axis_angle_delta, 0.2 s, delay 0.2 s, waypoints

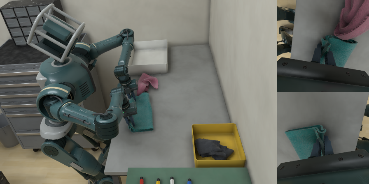R 342 -95 824, 17 1 -98, -98 -11 -17, 11. L 329 122 823, 18 3 -98, 98 10 18, 12. Base. Camera 574 -1109 1769, -13 80 -58, 99 8 -12

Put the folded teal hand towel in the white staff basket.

right position: 1.6 1.0 2.4; rotation: -0.65 0.14 0.75 0.5; gripper: 0.5
left position: 2.7 1.1 2.5; rotation: -0.51 -0.12 0.85 0.7; gripper: 0.8
base: 0.0 0.0 0.0
